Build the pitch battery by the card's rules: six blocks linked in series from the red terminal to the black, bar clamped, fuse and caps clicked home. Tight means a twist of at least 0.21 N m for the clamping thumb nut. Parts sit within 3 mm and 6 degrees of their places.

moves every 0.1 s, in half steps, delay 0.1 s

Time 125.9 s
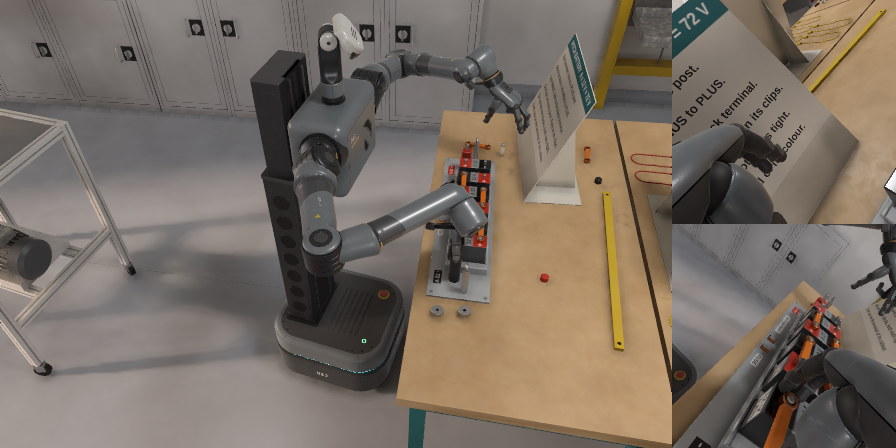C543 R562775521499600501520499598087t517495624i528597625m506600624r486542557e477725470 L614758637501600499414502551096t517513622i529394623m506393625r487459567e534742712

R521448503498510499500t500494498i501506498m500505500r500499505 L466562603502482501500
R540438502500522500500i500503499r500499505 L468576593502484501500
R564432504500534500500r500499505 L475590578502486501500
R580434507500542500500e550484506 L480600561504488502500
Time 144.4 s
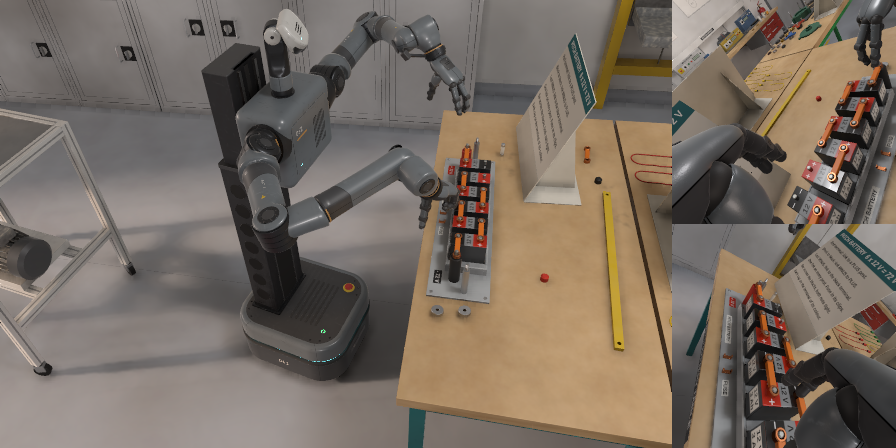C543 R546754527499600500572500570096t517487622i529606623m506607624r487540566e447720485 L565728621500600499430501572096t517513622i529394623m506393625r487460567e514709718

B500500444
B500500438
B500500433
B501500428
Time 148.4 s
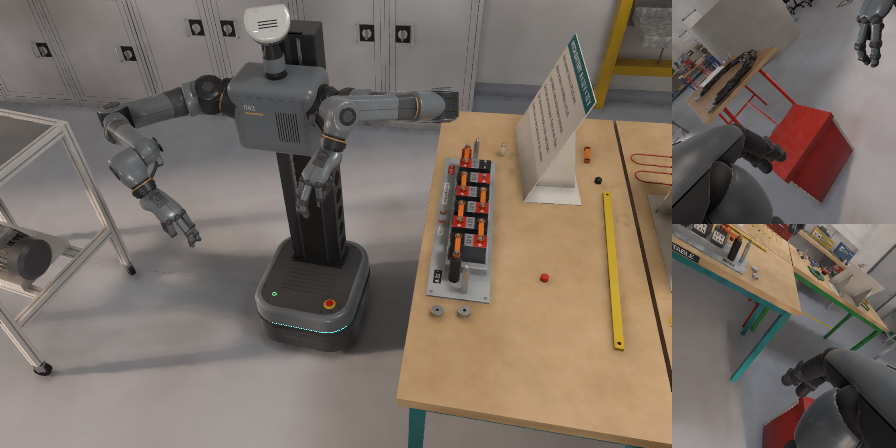C543 R375754526500600501581500441096t517487622i529606623m506607624r487540566e317720618 L470728523499600500559500581096t517513622i529394623m506393625r487460567e557709591

B437502470
B434502468
B432502467
B431502468
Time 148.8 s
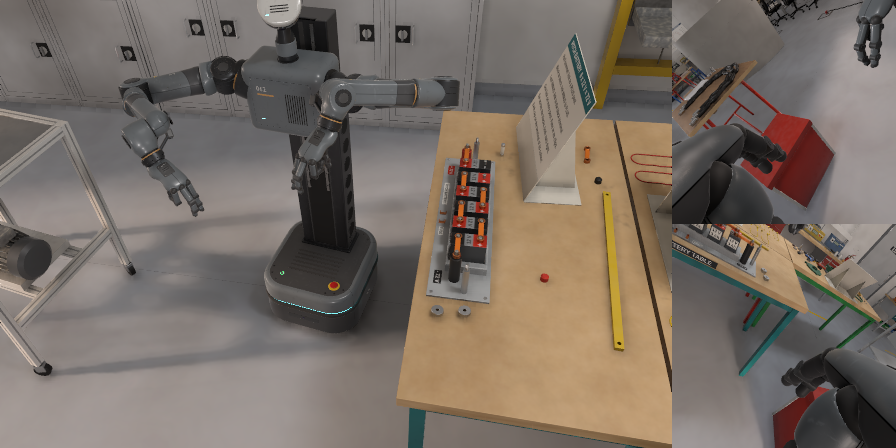C543 R373754554500600501576500435096t517487622i529606623m506607624r487540566e323720655 L467728544499600500565500576096t517513622i529394623m506393625r487460567e560709607

B429502466
R500500500 B427502465
B425503464
B424503463
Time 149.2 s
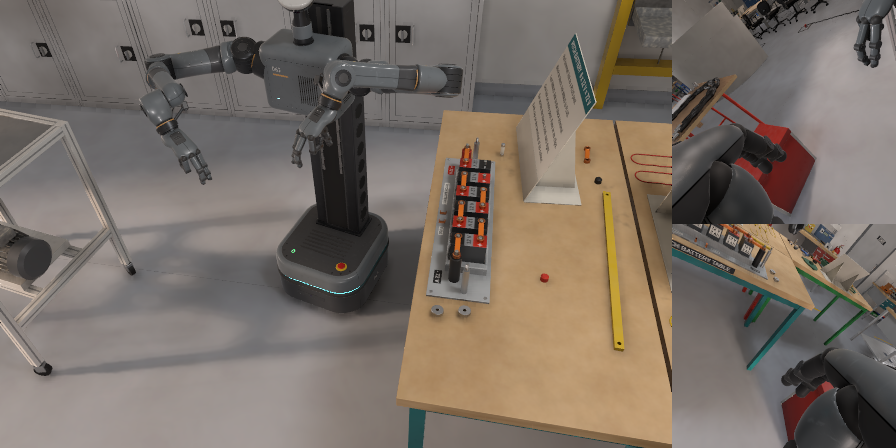C543 R374754595500600501568500427096t517487622i529606623m506607624r487540566e334720696 L466728574499600500573500568096t517513622i529394623m506393625r487460567e565709624

B424503464
B425502466
B425503465
B425503464
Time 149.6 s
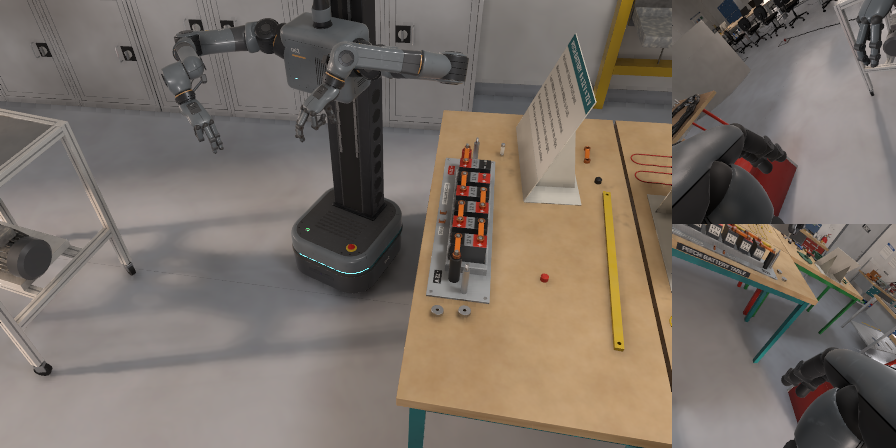C543 R379754634500600501560500420096t517487622i529606623m506607624r487540566e350720738 L468728603499600500580501559096t517513622i529394623m506393625r487460567e572709641

L500500500 B426503464
B427502467
B429502467
B431502467
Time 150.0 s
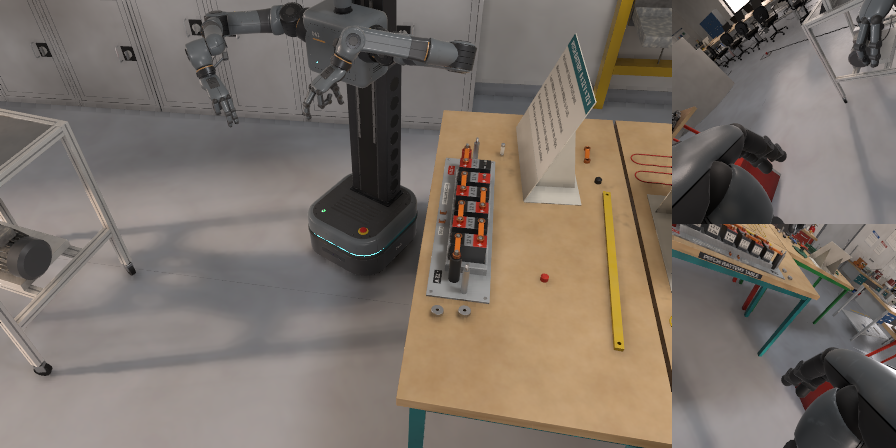C543 R387754671501600501551500414096t517487622i529606623m506607624r487540566e371720778 L473728631499600500586501550096t517513622i529394623m506393625r487460567e580709658

B433502468
B435502470
B438502471
B442502472
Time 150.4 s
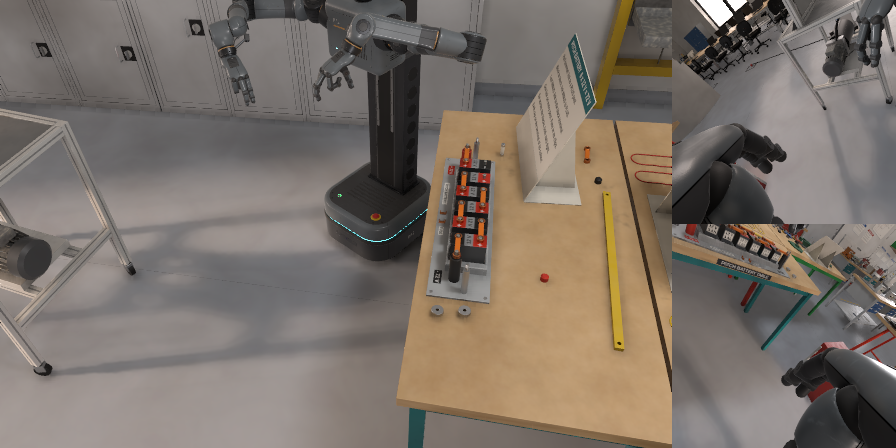C543 R398754700501600501543500410096t517487622i529606623m506607624r487540566e393720812 L480728652499600500590501543096t517513622i529394623m506393625r487460567e590709672

B445502474
B449501476
B453501479
B457501480
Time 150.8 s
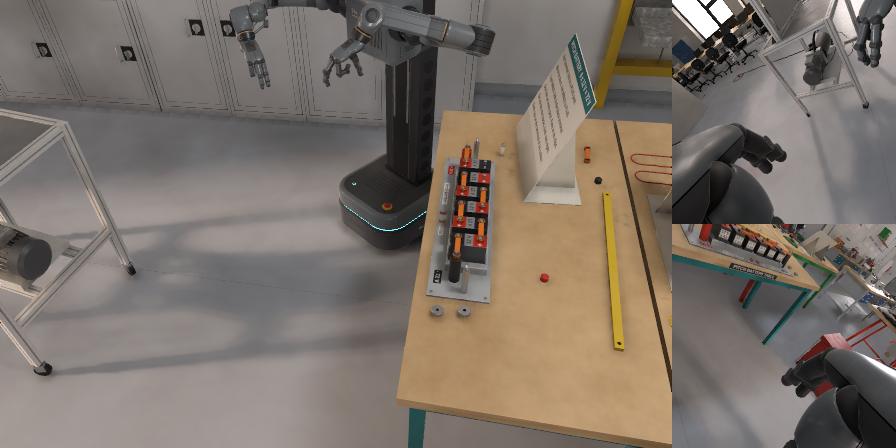C543 R411754730501600500535500406096t517487622i529606623m506607624r487540566e413720838 L489728675499600500594501534096t517513622i529394623m506393625r487460567e598709683

B461501481
R499500497 L501500498 B465501484
B470501487
B475501489
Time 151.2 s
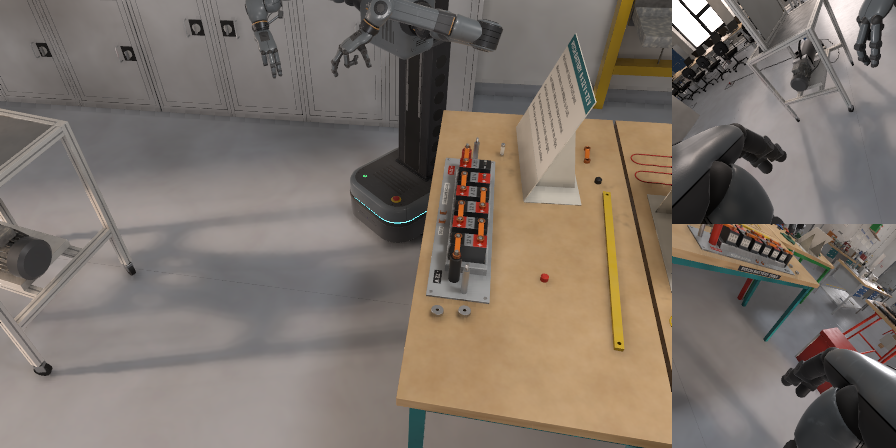C543 R421754748501600500529500404096t517487622i529606623m506607624r487540566e429720856 L496728689499600500596501529096t517513622i529394623m506393625r487460567e605709690

B480501491
B485501493
B490500495
hold
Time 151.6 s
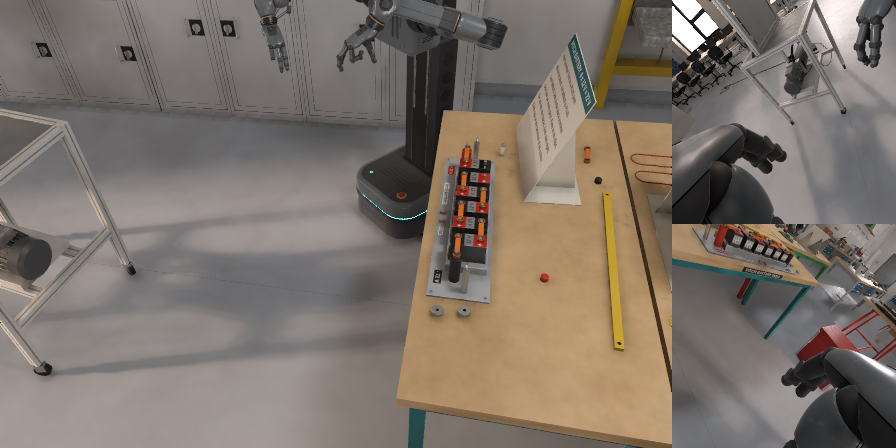C543 R427754757500600500526500404096t517487622i529606623m506607624r487540566e438720864 L500728696499600500597501526096t517513622i529394623m506393625r487460567e609709694

B499500502
B500500512
B500500525
R503500499 L503500499 B501500539
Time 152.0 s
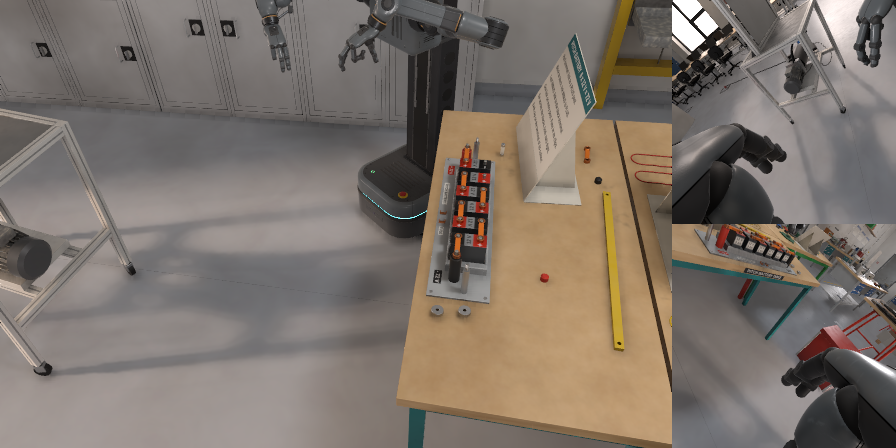C543 R428754756501600500527500404096t517487622i529606623m506607624r487540566e439720864 L502728695499600500596500527096t517513622i529394623m506393625r487460567e612709695

L505500498 B500500551
R504500495 B500500560
B500500567
L502500501 B500500573
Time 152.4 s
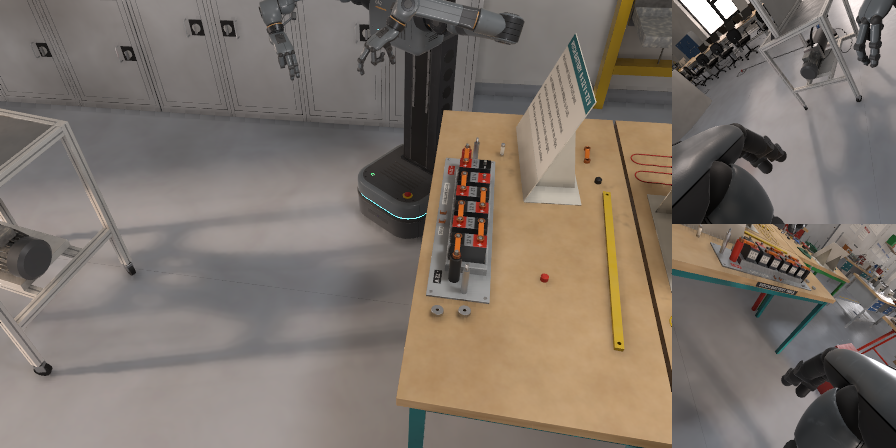C543 R436754741501600501538500408096t517487622i529606623m506607624r487540566e433721846 L516728689499600500592501538096t517513622i529394623m506393625r487460567e628710704

B500500577
B500500579
B500500578
B499501575
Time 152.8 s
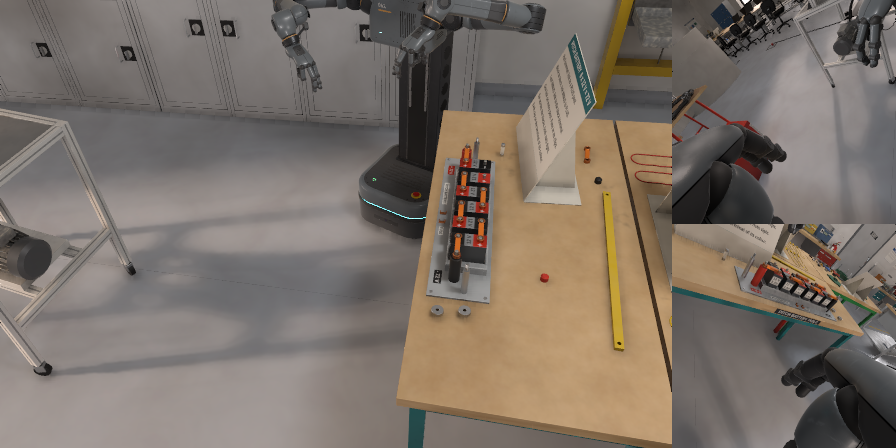C543 R458754713500600501560500420096t517487622i529606623m506607624r487540566e428721817 L548728683499600500580501560096t517513622i529394623m506393625r487460567e650710722

B499501570
B500501562
B500501553
R498500499 B500501542
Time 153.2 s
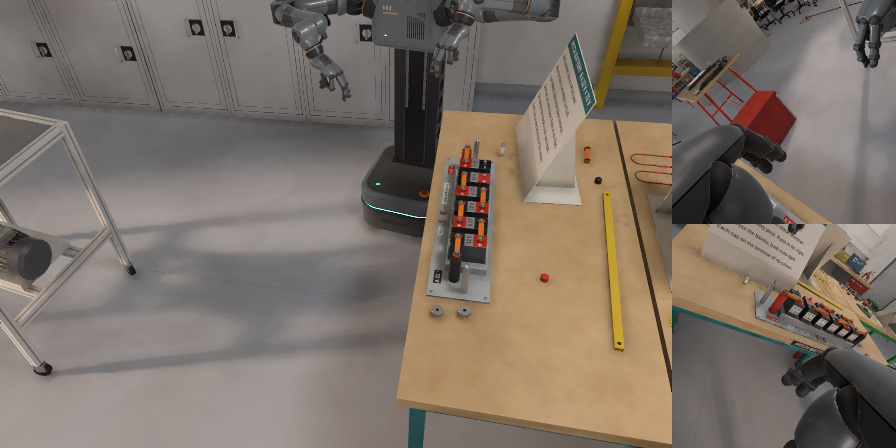C543 R481754694500600501575500434096t517487622i529606623m506607624r487540566e430721790 L575728683499600500566501575096t517513622i529394623m506393625r487460567e667710743

B500501531
R497500501 L497498501 B500501518
R497500503
R495500502 L496500500
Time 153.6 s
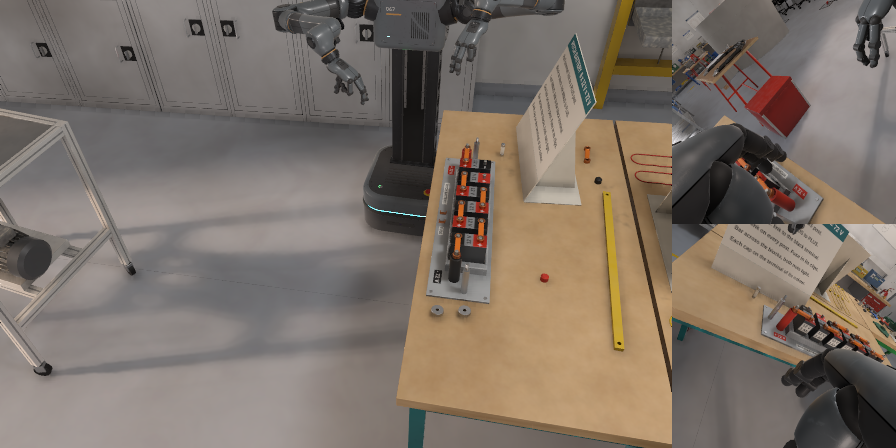C543 R493754687500600501581501442096t517487622i529606623m506607624r487540566e433721777 L588728685499600500558501581096t517513622i529394623m506393625r487460567e674710754

hold
hold
hold
B500500500
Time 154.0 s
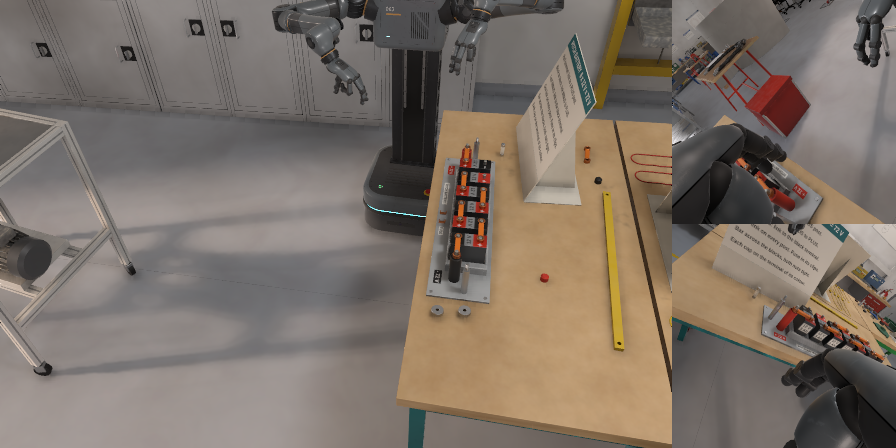C543 R492754687500600501581500442096t517487622i529606623m506607624r487540566e433721777 L587728685499600500558501581096t517513622i529394623m506393625r487460567e673709754

hold
hold
hold
hold
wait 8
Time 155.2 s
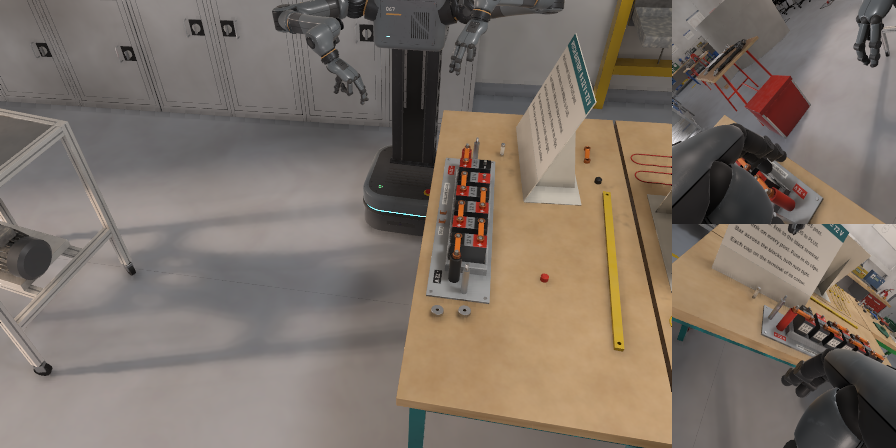C543 R492754687500600501581500442096t517487622i529606623m506607624r487540566e433721777 L588728685499600500558501581096t517513622i529394623m506393625r487460567e673709754

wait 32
L528468495497500503500
L559434489493500506500
L583418486492500508500
L593412486492498508500
